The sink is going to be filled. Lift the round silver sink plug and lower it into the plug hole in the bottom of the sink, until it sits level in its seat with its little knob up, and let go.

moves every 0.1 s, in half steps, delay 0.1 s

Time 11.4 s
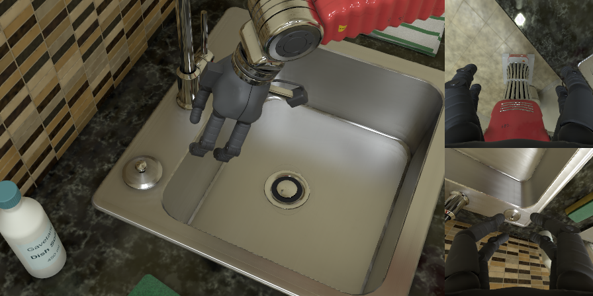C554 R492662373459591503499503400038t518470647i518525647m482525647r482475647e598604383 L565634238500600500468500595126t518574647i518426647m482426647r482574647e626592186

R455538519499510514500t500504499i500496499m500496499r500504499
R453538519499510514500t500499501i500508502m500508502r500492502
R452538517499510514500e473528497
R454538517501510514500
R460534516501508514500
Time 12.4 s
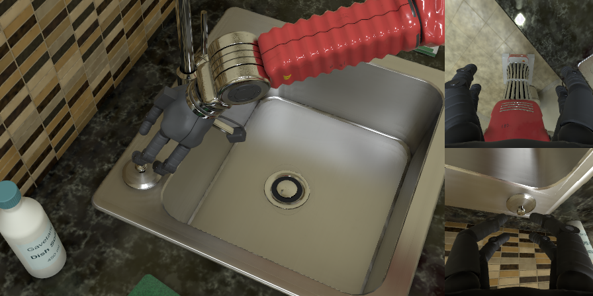C554 R471680381443582509485500401034t518475646i518525647m482525647r482475647e585615379 L565634238500600500468500595126t518574647i518426647m482426647r482574647e626592186

hold
hold
hold
hold
R502494502
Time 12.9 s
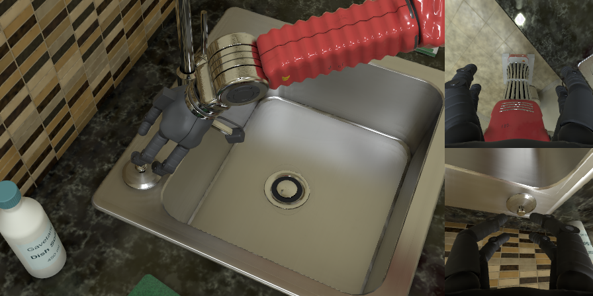C554 R470680381443582509485500401034t518475646i518525647m482525647r482475647e585615379 L565634238500600500468500595126t518574647i518426647m482426647r482574647e626592186

hold
hold
hold
R492504499t500503500i500497500m500497500r500503500
R480512500i500495499m500495499r500505499
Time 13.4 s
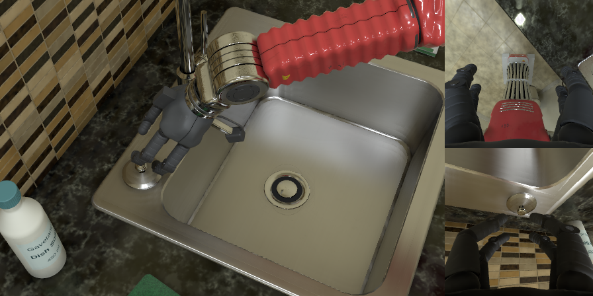C554 R470680381443582509485500401034t518475646i518525647m482525647r482475647e585615379 L565634238500600500468500595126t518574647i518426647m482426647r482574647e626592186

R471520499t500501500i500499500m500499500r500501500
R469524500498502500500t500501500i500498500m500498500r500502500
R476524500i500501500m500501500r500499500
R482520501
R490512502
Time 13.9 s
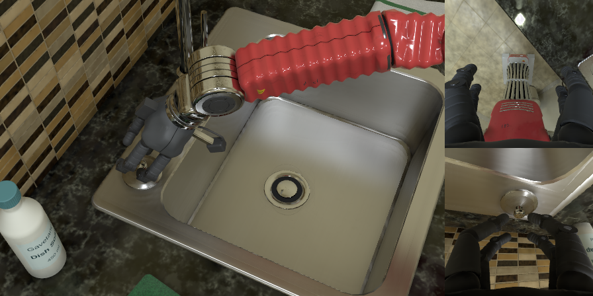C554 R463686381444582508485500401028t518478646i518522646m482522646r482478646e578621375 L565634238500600500468500595126t518574647i518426647m482426647r482574647e626592186

R496506501
R500502500
hold
hold
Rt500501500i500499500m500499500r500501500
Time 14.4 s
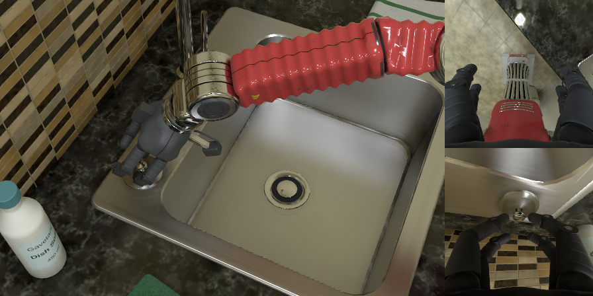C554 R462688381443582508485500401029t518478646i518522646m482522646r482478646e576623374 L565634238500600500468500595126t518574647i518426647m482426647r482574647e626592186

Rt500504500i500496500m500496500r500504500
Rt500508500i500492500m500492500r500508500
Rt500504500i500494500m500494500r500506500
Rt500504500
Rt500499500i500501500m500496500r500504500
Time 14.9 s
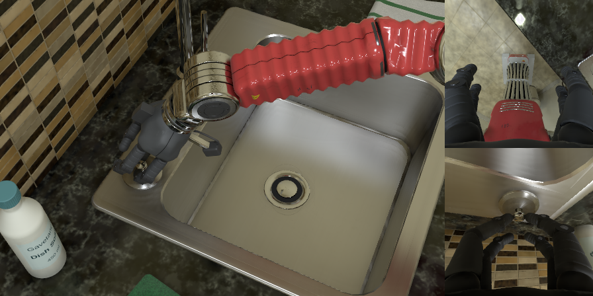C554 R462688381443582508485500401018t518483646i518517647m482516646r482484646e576623374 L565634238500600500468500595126t518574647i518426647m482426647r482574647e626592186

Rt500505498i500493497m500494498r500506498
Rt500510496i500485494m500487495r500513495
Rt500514494i500479491m500484492r500516492
Ri500481493
Rt500514495i500481493m500491496r500509496
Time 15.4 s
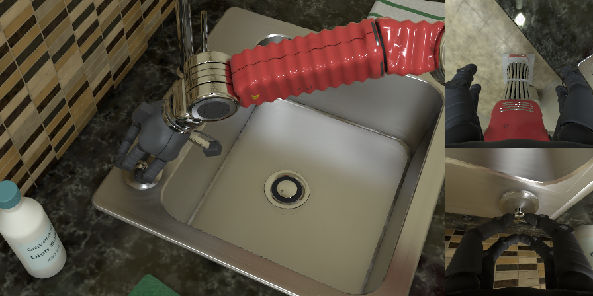C554 R462688381443582508485500401015t518485646i518516646m482506642r482494642e576623374 L565634238500600500468500595126t518574647i518426647m482426647r482574647e626592186

hold
Ri500481492
R502494500i500480492
R506482501
R516470501
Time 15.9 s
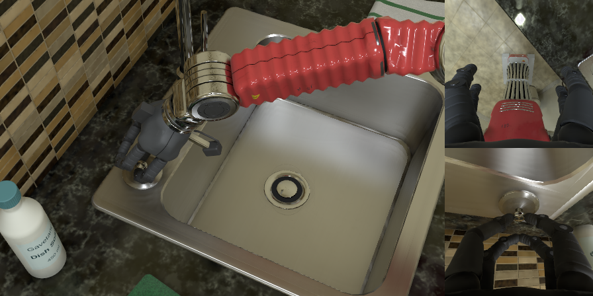C554 R462688381443582508485500401015t518485646i518516646m482506643r482494643e576623374 L565634238500600500468500595126t518574647i518426647m482426647r482574647e626592186

R534462506
R549460511
R560466515
R566476518
R569484520e561478546
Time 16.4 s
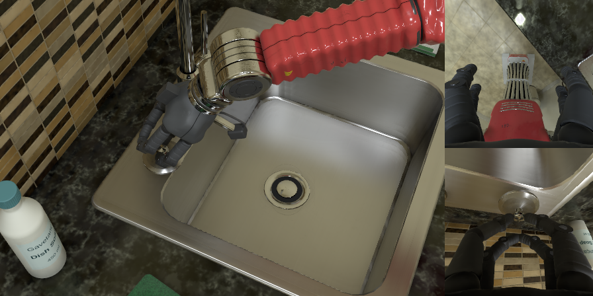C554 R473679383443582508485500401015t518485646i518516646m482506643r482494643e586615380 L565634238500600500468500595126t518574647i518426647m482426647r482574647e626592186

R571488521500502498500e561484546
R571492521
R571496519
R573500521
R573500523
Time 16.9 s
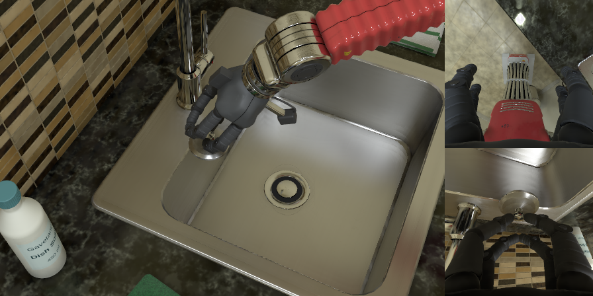C554 R492678388443582509484499401014t518485646i518516646m482506643r482494643e603610392 L565634238500600500468500595126t518574647i518426647m482426647r482574647e626592186

R576504525502502498500
R578508524
R580516526500502500500
R580530526500502500500
R573546523
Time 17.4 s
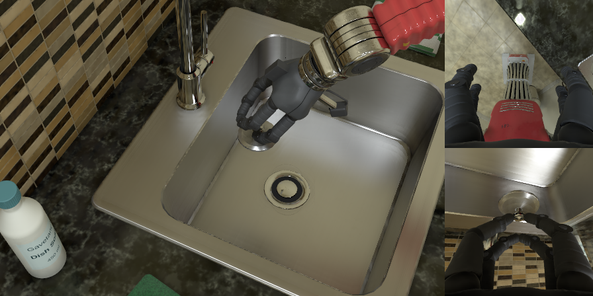C554 R513682394443582510483499402014t518485646i518516646m482506643r482494643e621606398 L565634238500600500468500595126t518574647i518426647m482426647r482574647e626592186

R564562519500502498500
R550572515500504498500
R533572512
R520564507
R509556502
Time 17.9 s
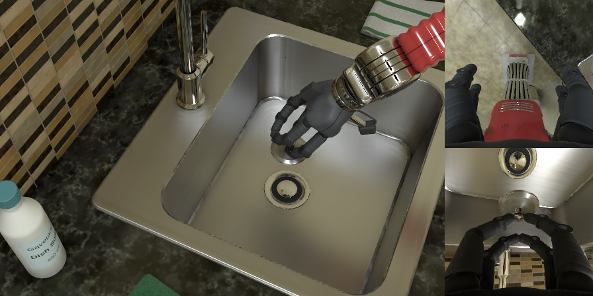C554 R526700398444582511481500402014t518485646i518516646m482506643r482494643e627604398 L565634238500600500468500595126t518574647i518426647m482426647r482574647e626592186

R504554501
R504554501502502500500
R502560502
R500558500500502500500
R502548500e501560528
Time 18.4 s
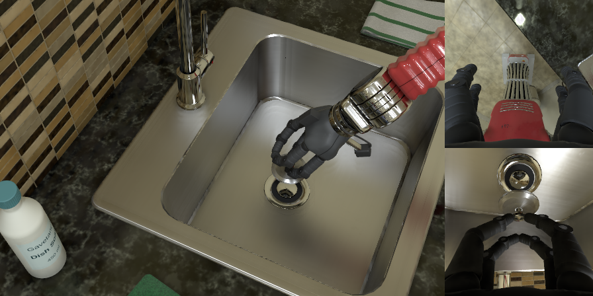C554 R527716399444582512480500402014t518485646i518516646m482506643r482494643e623614403 L565634238500600500468500595126t518574647i518426647m482426647r482574647e626592186

R502536500
R502518500
hold
hold
hold
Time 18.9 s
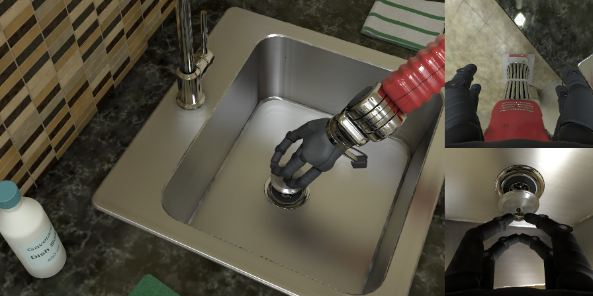C554 R527723399444582512480500402014t518485646i518516646m482506643r482494643e623623407 L565634238500600500468500595126t518574647i518426647m482426647r482574647e626592186

R500508500
R502518498
R502526498
R500524500
R502524500e502532512
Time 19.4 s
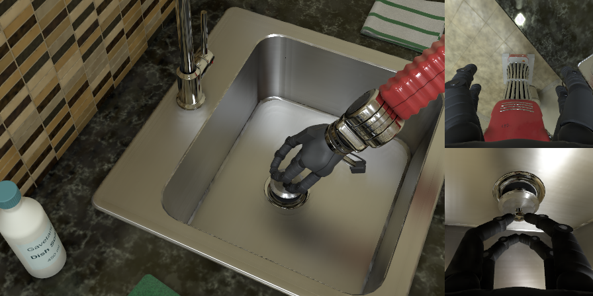C554 R527727398444582512480500402014t518485646i518516646m482506643r482494643e622626408 L565634238500600500468500595126t518574647i518426647m482426647r482574647e626592186

R502518500e504530511
R500510500
R500506502
R502502500
hold
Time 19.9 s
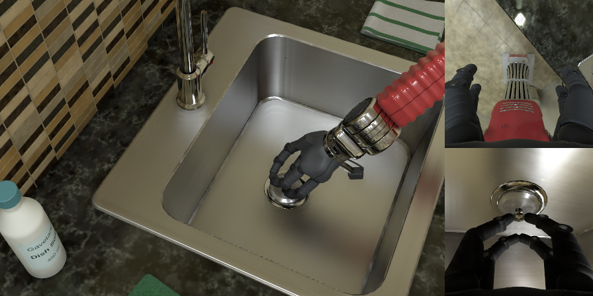C554 R527731398444582512480500402014t518485646i518516646m482506643r482494643e622632410 L565634238500600500468500595126t518574647i518426647m482426647r482574647e626592186

hold
hold
Rt500507497i500490496m500495498r500505498
Rt500501500i500499500m500499500r500501500
Rt500499500i500501500m500501500r500499500
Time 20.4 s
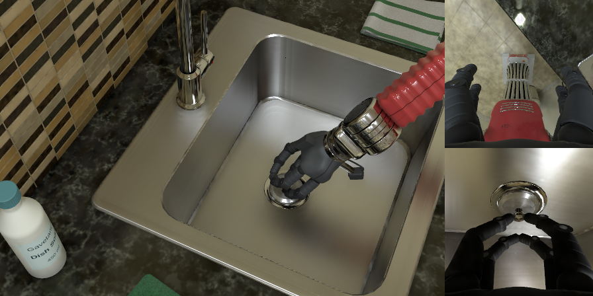C554 R527731398444582512480500402015t518485646i518516646m482506643r482494643e622632410 L565634238500600500468500595126t518574647i518426647m482426647r482574647e626592186

hold
Rt500499500i500501500m500501500r500499500
Rm500501500r500499500
Rt500495499i500505499m500505500r500495500
Rt500494500i500505500m500510502r500490502
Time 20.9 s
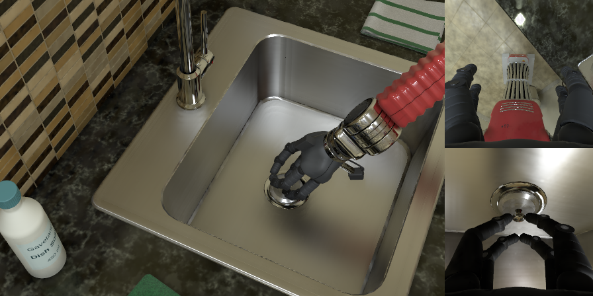C554 R527732398444582512480500402020t518483647i518518647m482508643r482492643e622632410 L565634238500600500468500595126t518574647i518426647m482426647r482574647e626592186

Rt500496500m500511503r500489503
Ri500501501m500509503r500491503
R500490500t500498500i500502500m500508502r500492502
R500478500t500495500i500505500m500509501r500491501
R504460501t500491500i500508500m500511500r500489500
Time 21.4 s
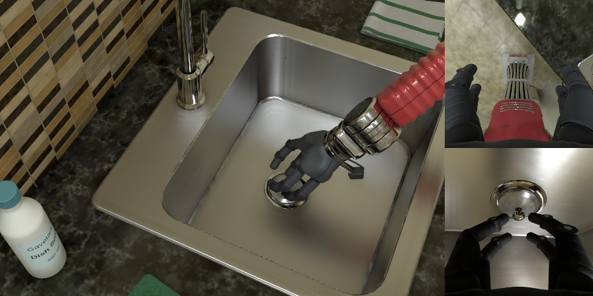C554 R527730398444582512480500402030t518477647i518523647m482521646r482479646e622632410 L565634238500600500468500595126t518574647i518426647m482426647r482574647e626592186

R506440501t500491500i500509500m500510500r500490500
R512422498m500507500
R518414497e530428478
R524406496e537420471
R531408494r500499500e545424467
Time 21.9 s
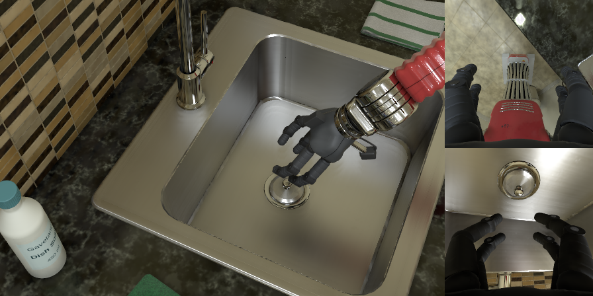C554 R530712398444582512479500402049t518467647i518533647m482532647r482468647e628619407 L565634238500600500468500595126t518574647i518426647m482426647r482574647e626592186

R535414493e549432467
R535418493
R529434495
R522448496
R514468497
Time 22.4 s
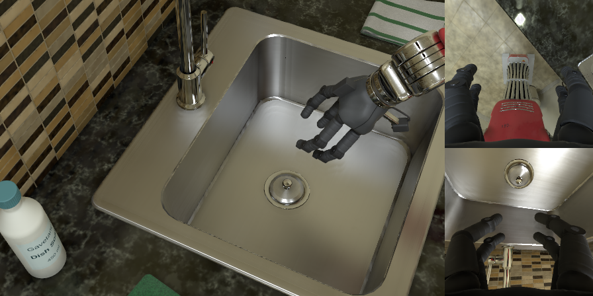C554 R538692396444582512479500402050t518467647i518533647m482533647r482467647e640602398 L565634238500600500468500595126t518574647i518426647m482426647r482574647e626592186

hold
R502496500
hold
hold
hold
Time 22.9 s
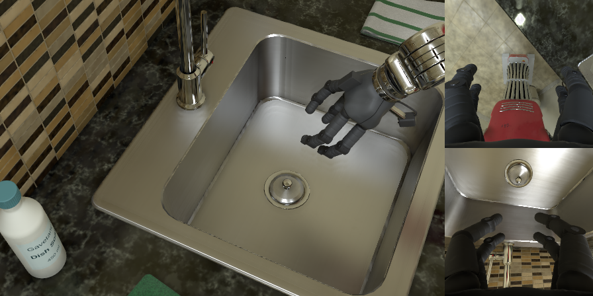C554 R539689396444582512480500402050t518467647i518533647m482533647r482467647e644601397 L565634238500600500468500595126t518574647i518426647m482426647r482574647e626592186

hold
hold
hold
hold
hold
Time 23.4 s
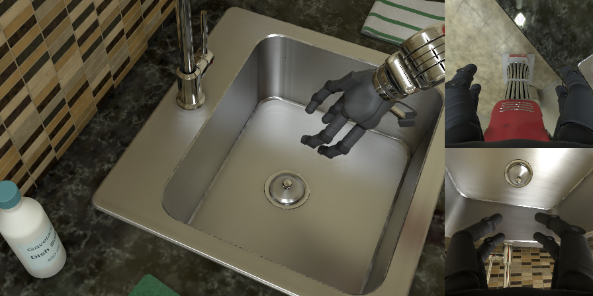C554 R539689396444582512480500402050t518467647i518533647m482533647r482467647e643601397 L565634238500600500468500595126t518574647i518426647m482426647r482574647e626592186

done
